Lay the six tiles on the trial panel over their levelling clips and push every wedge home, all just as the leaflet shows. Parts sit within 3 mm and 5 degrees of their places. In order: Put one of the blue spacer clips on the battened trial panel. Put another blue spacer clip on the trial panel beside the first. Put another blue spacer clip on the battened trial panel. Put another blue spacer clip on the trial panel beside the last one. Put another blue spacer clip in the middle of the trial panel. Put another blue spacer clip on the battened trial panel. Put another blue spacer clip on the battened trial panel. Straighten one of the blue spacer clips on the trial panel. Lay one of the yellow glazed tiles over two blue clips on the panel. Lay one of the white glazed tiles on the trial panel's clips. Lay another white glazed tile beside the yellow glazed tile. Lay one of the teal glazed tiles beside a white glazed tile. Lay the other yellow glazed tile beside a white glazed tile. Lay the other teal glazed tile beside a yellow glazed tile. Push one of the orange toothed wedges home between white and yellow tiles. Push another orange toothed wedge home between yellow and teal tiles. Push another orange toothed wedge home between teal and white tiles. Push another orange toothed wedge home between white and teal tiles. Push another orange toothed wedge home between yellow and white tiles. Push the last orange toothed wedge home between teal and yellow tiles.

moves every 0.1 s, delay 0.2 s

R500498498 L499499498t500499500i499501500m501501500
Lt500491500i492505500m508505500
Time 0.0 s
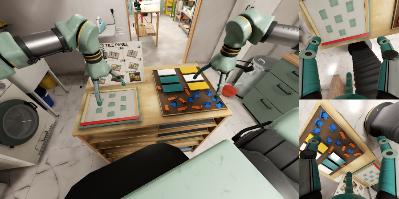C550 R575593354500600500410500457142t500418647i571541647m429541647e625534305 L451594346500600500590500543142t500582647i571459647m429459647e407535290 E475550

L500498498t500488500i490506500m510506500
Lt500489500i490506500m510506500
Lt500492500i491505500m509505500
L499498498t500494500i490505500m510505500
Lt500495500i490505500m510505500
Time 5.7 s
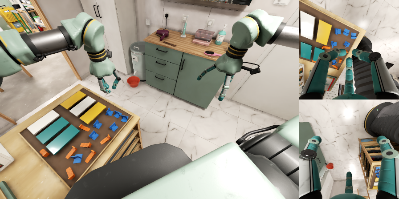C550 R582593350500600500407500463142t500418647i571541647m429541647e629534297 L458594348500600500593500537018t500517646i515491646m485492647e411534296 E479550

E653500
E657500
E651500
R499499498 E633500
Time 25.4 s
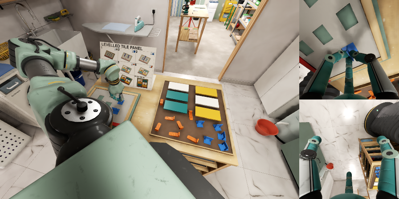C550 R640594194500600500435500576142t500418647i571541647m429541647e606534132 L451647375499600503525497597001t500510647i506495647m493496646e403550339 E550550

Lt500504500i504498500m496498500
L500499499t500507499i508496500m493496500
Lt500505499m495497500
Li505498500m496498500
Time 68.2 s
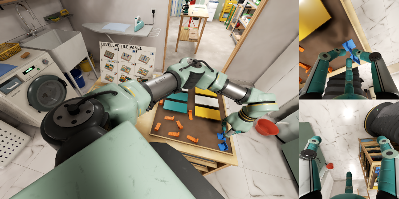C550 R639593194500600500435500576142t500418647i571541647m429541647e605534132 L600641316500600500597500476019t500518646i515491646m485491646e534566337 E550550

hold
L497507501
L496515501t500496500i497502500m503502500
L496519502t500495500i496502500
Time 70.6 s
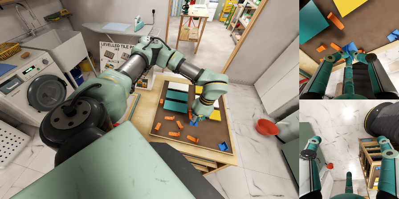C550 R639593193500600500435500576142t500418647i571541647m429541647e605534132 L559632329499600499597501477000t500510646i506496646m494496646e499557361 E550550

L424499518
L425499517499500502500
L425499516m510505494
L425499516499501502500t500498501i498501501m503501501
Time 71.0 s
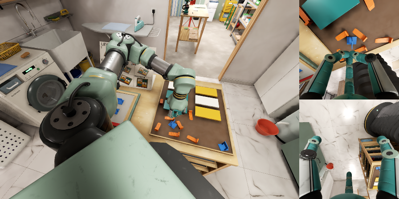C550 R640593193500600500435500576142t500418647i571541647m429541647e605534132 L529632336498600497597502477000t500508645i506497646m494497646e472556367 E550550

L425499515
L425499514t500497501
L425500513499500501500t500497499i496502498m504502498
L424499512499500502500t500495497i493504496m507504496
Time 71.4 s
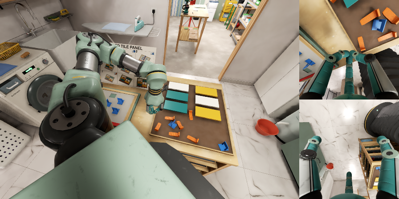C550 R640593193500600500435500576142t500418647i571541647m429541647e605534132 L502632342496600496597503476000t500509647i507496648m493497648e442554363 E550550

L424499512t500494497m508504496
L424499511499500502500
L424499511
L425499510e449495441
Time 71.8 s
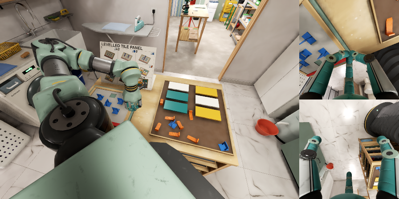C550 R640593193500600500435500576142t500418647i571541647m429541647e606534132 L478632346495600495597504476000t500508647i506497647m494497648e413554347 E550550

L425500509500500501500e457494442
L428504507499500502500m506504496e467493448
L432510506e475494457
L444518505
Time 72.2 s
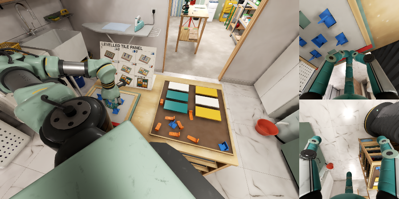C550 R640593194500600500435500576142t500418647i571541647m429541647e606534132 L447632350494600494597504476000t500508647i506497648m494497648e393552325 E550550

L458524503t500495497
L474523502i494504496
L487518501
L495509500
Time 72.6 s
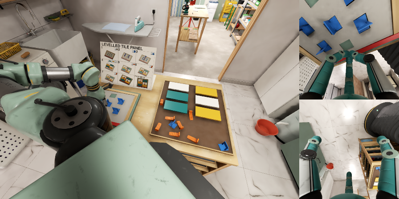C550 R640594194500600500435500576142t500418647i571541647m429541647e606534133 L429638352493600493597505476000t500508647i506497647m494497648e386551313 E550550

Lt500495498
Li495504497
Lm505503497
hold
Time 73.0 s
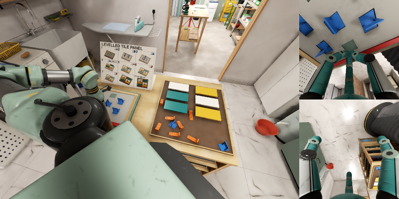C550 R640594194500600500435500576142t500418647i571541647m429541647e606534132 L426643352493599493597506476000t500508647i506497647m494497647e386552312 E550550

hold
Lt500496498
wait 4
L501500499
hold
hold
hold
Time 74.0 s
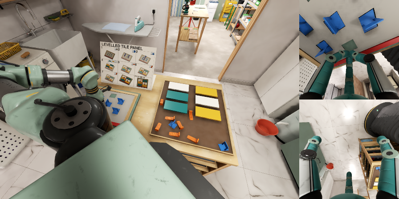C550 R640594194500600500435500576142t500418647i571541647m429541647e606534132 L426643352492599493597506476000t500508647i506497647m494497647e386552312 E550550

L506495499500501500500i496503497m505503497
L514492499500502500500t500499498i499501498m501501498
L529489499500504499500t500505499i506497499m494497499e508502516
L543489499500506499500t500509499i511495499m489495499e513504526
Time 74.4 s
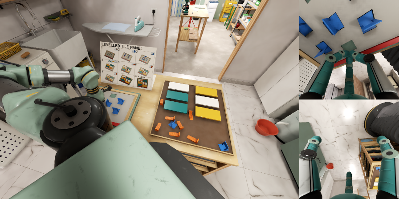C550 R640594194500600500435500576142t500418647i571541647m429541647e606534132 L427643352492599493597506475000t500508647i506497647m494497647e386552313 E550550

L559491498501508498500t500509500i510495500m490495500e522507538
L569495497501509498500e532506550
L575498495501510498500i502498501m498498501e540506556
L576499493500510498500m500499500e549505559
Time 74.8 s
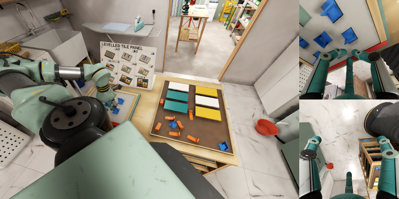C550 R640593194500600500435500576142t500418647i571541647m429541647e606533133 L444639352493600495595505468018t500517646i515493646m485493646e390553321 E550550

L576499491500510498500t500499500
L575499489501510497500
L575499487501510497500i499500500
L574499485501510497500
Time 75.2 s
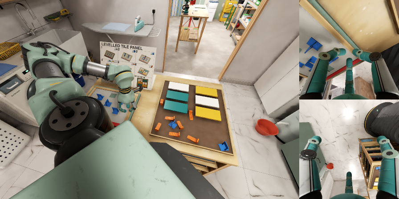C550 R640593193500600500435500576142t500418647i571541647m429541647e606534132 L472639350495600496590503456021t500518646i517491647m484492647e407555342 E550550

L574499484501510498500i499500500m501500500e582500539
L574499482501510498500e584499532
L574498480501510498500
L572499479501510497500
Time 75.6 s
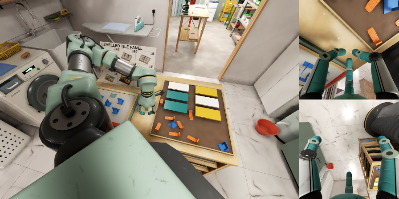C550 R640594193500600500435500576142t500418647i571541647m429541647e606534132 L500639345497600498583502445020t500517646i516491647m484491646e434555360 E550550

L564499480501509497500
L554502482501508498500
L537505487500505499500
L524507491500504499500
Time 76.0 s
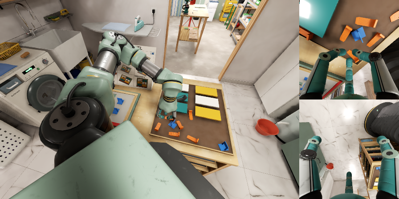C550 R640593193500600500435500576142t500418647i571541647m429541647e605534132 L525639338499600500576501435019t500517646i516491647m485492646e463555367 E550550

L511505496
hold
hold
hold
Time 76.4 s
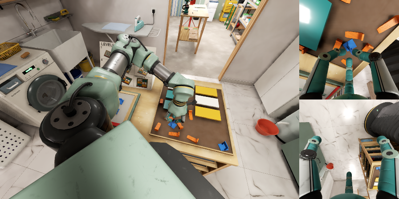C550 R640593193500600500435500576142t500418647i571541647m429541647e605534132 L534641335499600500573500432019t500517646i516491647m485492646e476558366 E550550

hold
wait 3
L498499500
L497499501
hold
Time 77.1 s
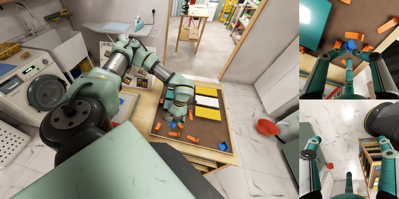C550 R640593193500600500435500576142t500418647i571541647m429541647e605534132 L534641335500600500573500432019t500517646i516491647m485492646e477558366 E550550

hold
hold
L498507500500499500500
L498515500500498500500t500496500i496502500m503502500
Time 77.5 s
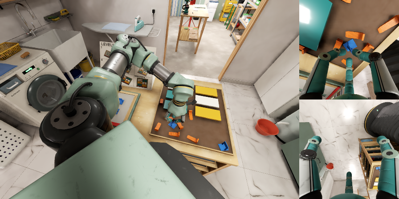C550 R640593193500600500435500576142t500418647i571541647m429541647e605534132 L534641335500600500573500432019t500517646i516491647m485492646e476558366 E550550

L497519500i495502500m504502500
L498515500t500495500i495503500m504502500
L498509500t500495500i495503500m504502500
Lt500495500i495503500m504502500
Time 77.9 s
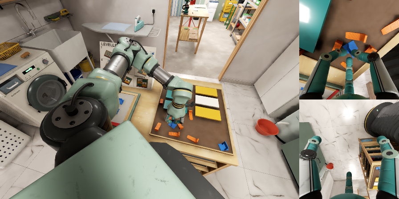C550 R640593193500600500435500576142t500418647i571541647m429541647e605534132 L534647335499600500574500433013t500514646i512493647m487493647e476560366 E550550

Lt500495500i495503500m504502500
Lt500501500i499501499m505503500
Lm505503500
L498499500m505504499
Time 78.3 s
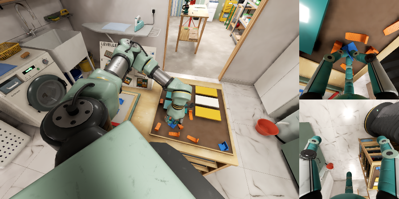C550 R640593193500600500435500576142t500418647i571541647m429541647e605534132 L534648335499600500574500433005t500510647i508495648m491494647e477562366 E550550

L497494500t500494498i494504497m504503497
L494487500500499499500t500490496i490506495m507505494
L485476502500498500500t500488495i487508493m510506492
L472467505500496500500
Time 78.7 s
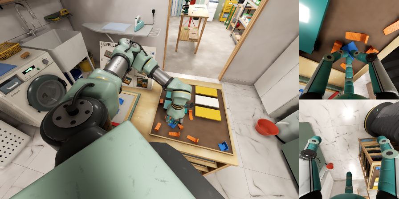C550 R640593193500600500435500576142t500418647i571541647m429541647e605534132 L533648335499600500574500433003t500512647i508495646m494496647e476562366 E550550

L455464509499494501500
L441467512499492501500
L430477514499491502500m509506494
L426487515499491502500
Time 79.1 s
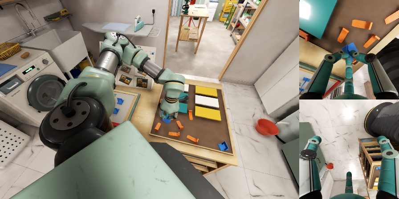C550 R640593193500600500435500576142t500418647i571541647m429541647e605534132 L522636337500600499578500437000t500510647i506496646m494496646e465556367 E550550

L424495516498490502500
L424498517498490502500
L424499516499490503500
L425499515500490503500
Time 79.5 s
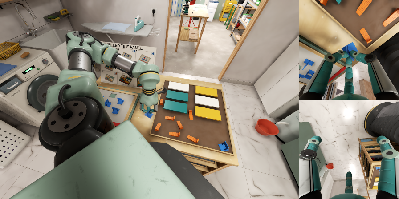C550 R640593193500600500435500576142t500418647i571541647m429541647e606534132 L496632343498600497585500447000t500510647i506496646m494496646e435553360 E550550

L425499514500490503500
L424499514499490503500e439505441
L423499512499491503500e448504440
L424500510499491502500e458502442
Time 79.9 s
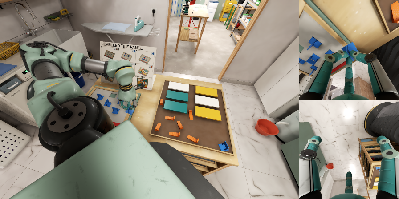C550 R640593193500600500435500576142t500418647i571541647m429541647e606534132 L468632348496600496591502458000t500510647i506496646m494496646e407555342 E550550

L426504507500491503500e466497447
L431509505500491503500e474497454
L443518502500493502500
L457524501500494502500
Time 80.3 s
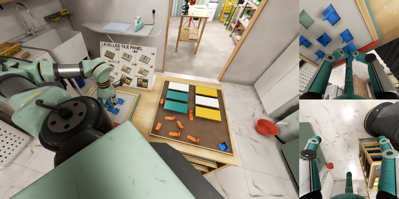C550 R640594194500600500435500576142t500418647i571541647m429541647e606534132 L441633352494600494595504469000t500510647i506496646m494496646e390556320 E550550

L474524500
L486518500t499490495i488507493m509505495
L495510500
L498503499t499490495m510506493
